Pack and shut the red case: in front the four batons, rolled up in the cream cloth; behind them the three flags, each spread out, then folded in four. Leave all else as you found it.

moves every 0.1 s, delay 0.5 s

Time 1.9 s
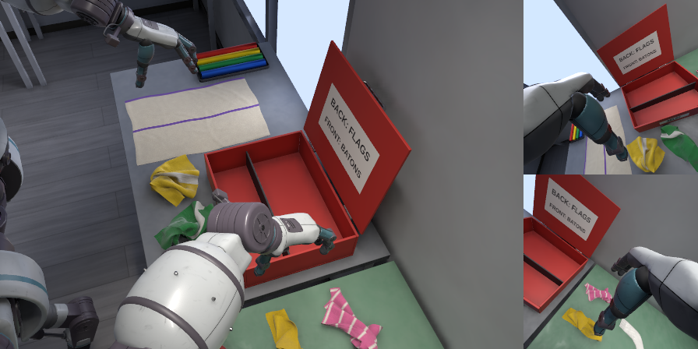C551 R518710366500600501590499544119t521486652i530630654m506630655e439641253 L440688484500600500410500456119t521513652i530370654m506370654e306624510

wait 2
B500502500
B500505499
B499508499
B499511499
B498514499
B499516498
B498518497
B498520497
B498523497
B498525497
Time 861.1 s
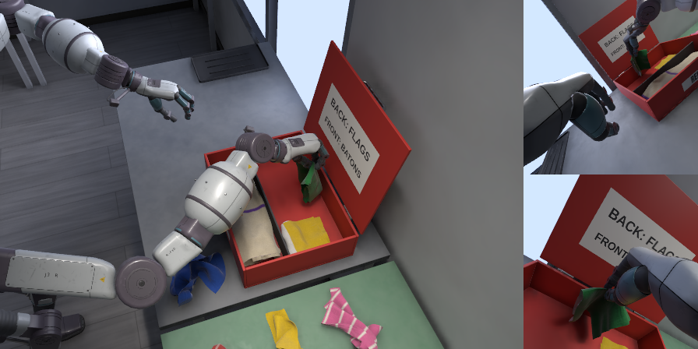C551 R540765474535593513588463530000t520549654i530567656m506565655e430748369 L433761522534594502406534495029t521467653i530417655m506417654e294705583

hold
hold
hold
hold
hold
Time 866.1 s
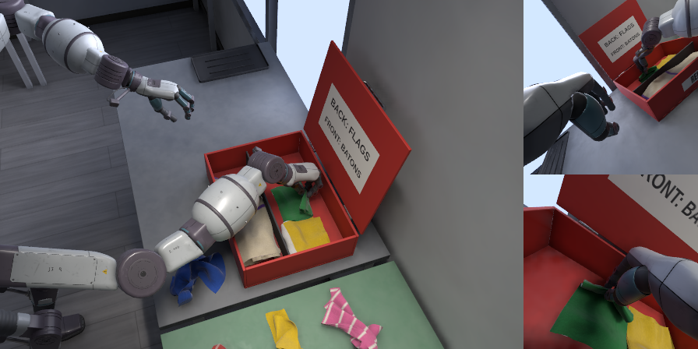C551 R537799473513599504593487533000t520549654i530567656m506565655e427754377 L433761522534594502406534495029t521467653i530417655m506417654e294705583

R500500500501500498500t501492499i500511500m500510499
R501498500502500495500t501491499i500508499m500510500
R502496500503501491500t500492500m500506500e497508487
R501495500504500488500t500497500m500502500e496511483
R502493501505500486500i500499500
R502492501505500487500i500499500
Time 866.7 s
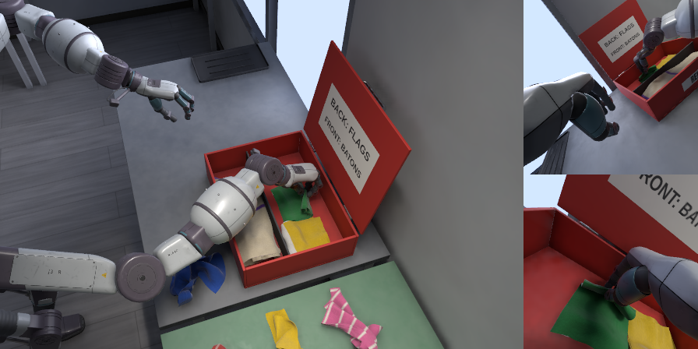C551 R537799473516598506593483533003t521547653i530571655m506570654e426756375 L433761522534594502406534495029t521467653i530417655m506417654e294705583

R503490501504500488500
R503486501503500491500
R503484501502500494500
R501477500501500498500
R498475499499500501500e507487496
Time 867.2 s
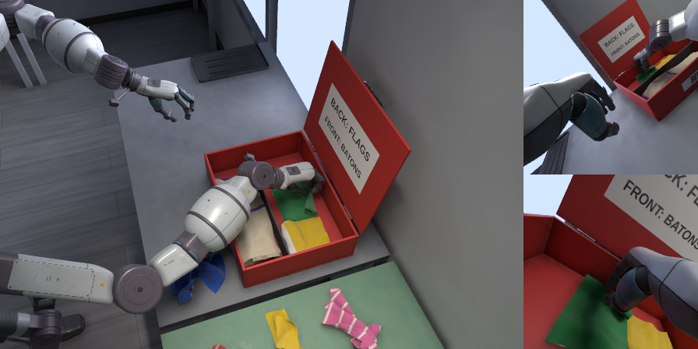C551 R539796473535593512588463530015t521540653i530576655m506576654e424762369 L433761522534594502406534495029t521467653i530417655m506417654e294705583

R498481499499500502500
hold
hold
hold
hold
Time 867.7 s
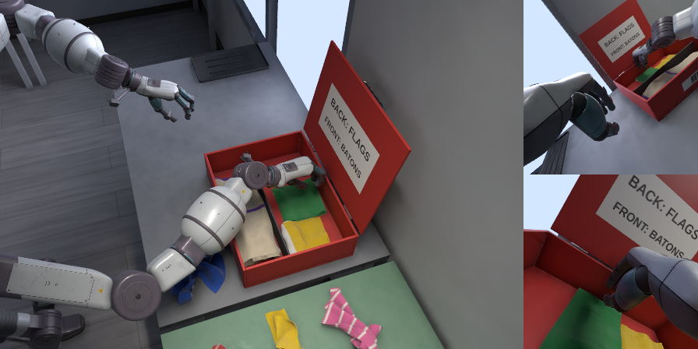C551 R540787474543589515584455529015t521540653i530575655m506576654e424761366 L433761522534594502406534495029t521467653i530417655m506417654e294705583

R492482494500498501500t500496500i500505500m500504500
R483465486499497502500t500492500i500508500m500508500
R476456478499496503500t500489500i500511500m500510500
R471463475498496503500t500491500i500508500m500508500e503488462
R468469472498496503500i500505500
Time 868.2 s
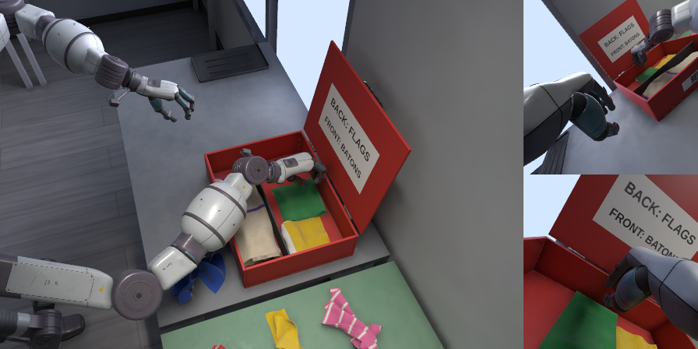C551 R540785474541590514585456530015t521540653i530575655m506576654e425760366 L433761522534594502406534495029t521467653i530417655m506417654e294705583

R465474470498495504500
R463480467499495504500
R462484466499495504500e493495455
R461488466499496504500e491494455
R460491466498496504500e490494456
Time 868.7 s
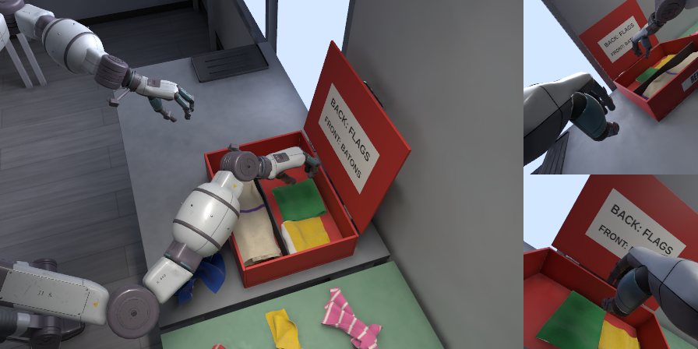C551 R528768464538591515584460536039t521528653i530587655m506587654e426755350 L433761522534594502406534495029t521467653i530417655m506417654e294705583

R459494466498496504500e487495456
R459497466498495504500e485495456
R459499466499495504500e483494457
R459503467498496504500e481495457
R459506467498496504500e479494458
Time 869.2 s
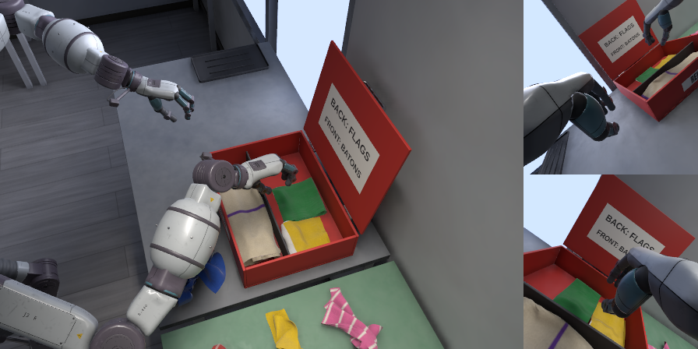C551 R508760448532594515583465542040t521528653i530588655m506588654e422753328 L433761522534594502406534495029t521467653i530417655m506417654e294705583

R459509468498496504500e477494457
R459512468499495504500e475492457
R461513471499496504500e476491461
R475509481499497503500
R489504493
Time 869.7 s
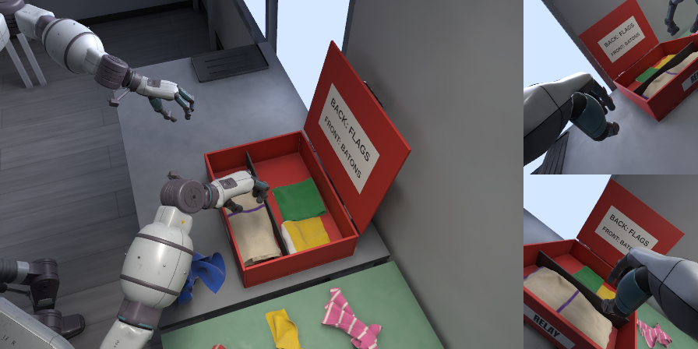C551 R488760431526595515582470549040t521528653i530588655m506588654e413751307 L433761522534594502406534495029t521467653i530417655m506417654e294705583

R499501500
hold
hold
hold
hold
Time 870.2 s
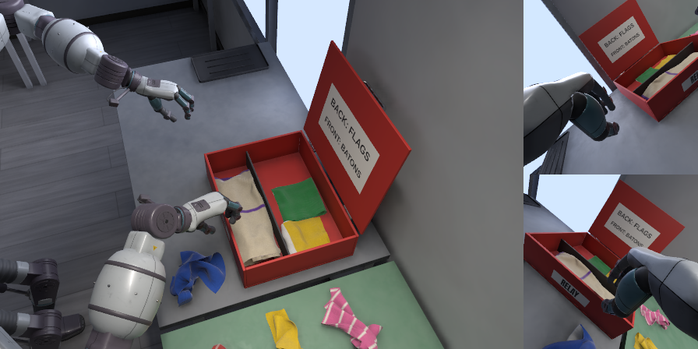C551 R473765420522596515580474554040t521528653i530588655m506588654e404748292 L433761522534594502406534495029t521467653i530417655m506417654e294705583

R499499499
hold
R500500499
hold
hold
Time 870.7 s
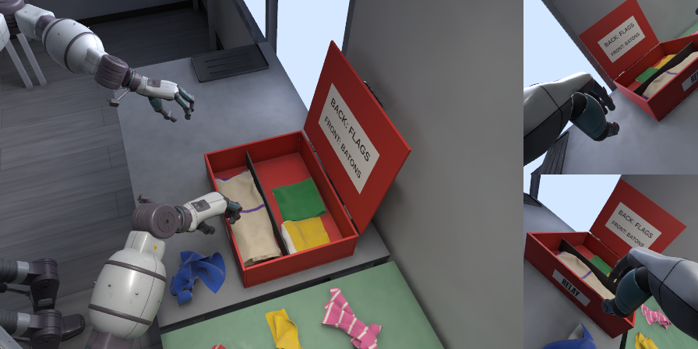C551 R473765420521597515580474554040t521528653i530588655m506588654e404748292 L433761522534594502406534495029t521467653i530417655m506417654e294705583

hold
B498499500
B494495500
B486489500
B479482500
B471476500
B466470500
B461467500
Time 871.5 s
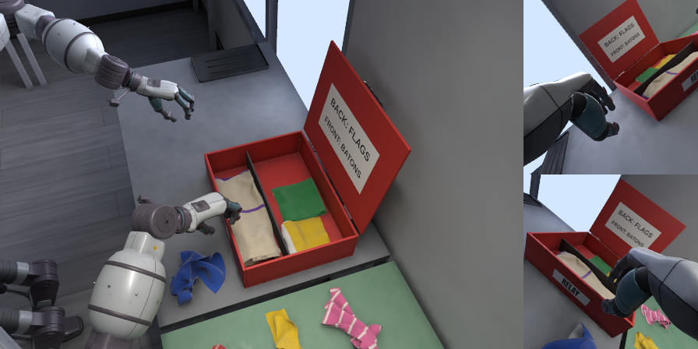C551 R473765420521597515580475554040t521528653i530588655m506588654e403748291 L433761522534594502406534495029t521467653i530417655m506417654e293705582

B458464500
B456462500
B455461500
B455462499
B457464499
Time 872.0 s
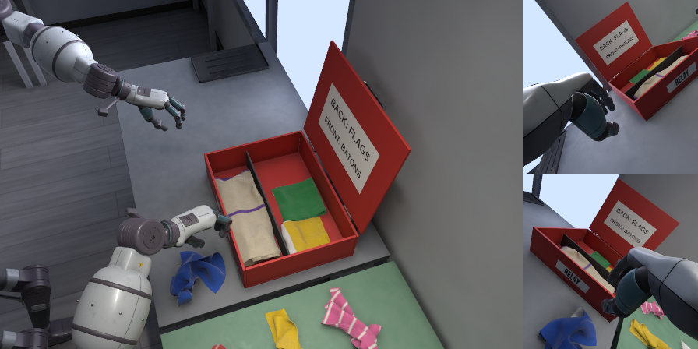C551 R464765405521597515580475554040t521528653i530588655m506588654e394748274 L424761508534594502406534495029t521467653i530417655m506417654e284705566

B460467500
B465470500
B470475500
B477480500
B484486500
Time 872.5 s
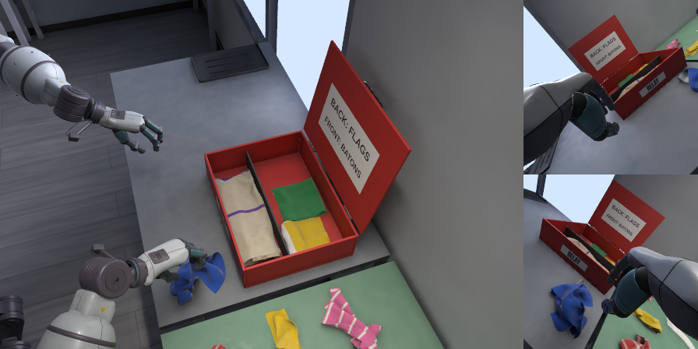C551 R449765379521597515580474554040t521528653i530588655m506588654e379748249 L410761482534594502406534495029t521467653i530417655m506417654e269705541

B492493500
hold
hold
hold
hold
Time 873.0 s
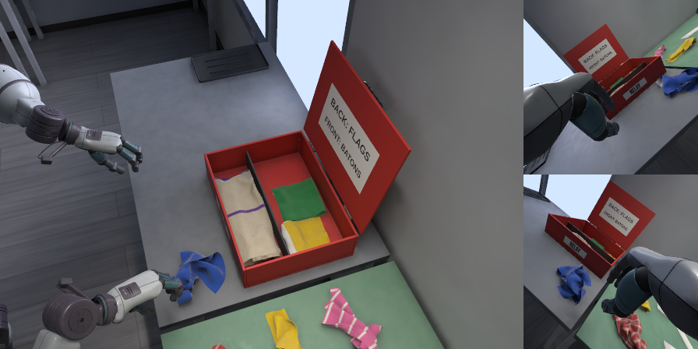C551 R439765362521597515580474554040t521528653i530588655m506588654e370748233 L399761464534594502406534495029t521467653i530417655m506417654e260705525

hold
L510500489502506502500t500502500i500498500m500498500
L520502480503512505500t500504500i500497500m500497500
L527504473504516506500t500503500
L527505473504516507500m500498500e540486493
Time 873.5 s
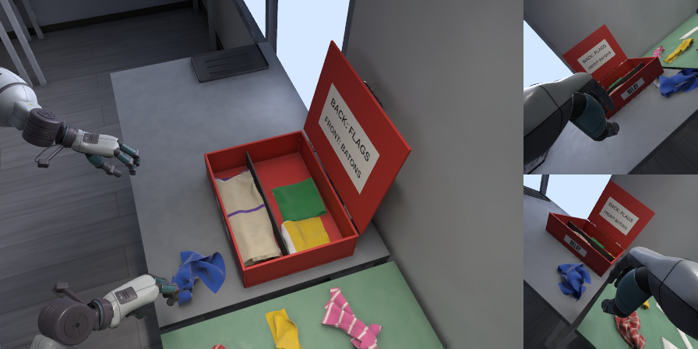C551 R438765362521597515580475554040t521528653i530588655m506588654e369748233 L399761464534594502406534495029t521467653i530417655m506417654e259705524

L526504472504516506500e541484491
L524503473503516506500e542483488
L524504473503516506500
L524506473503516506500
L524509472504516506500
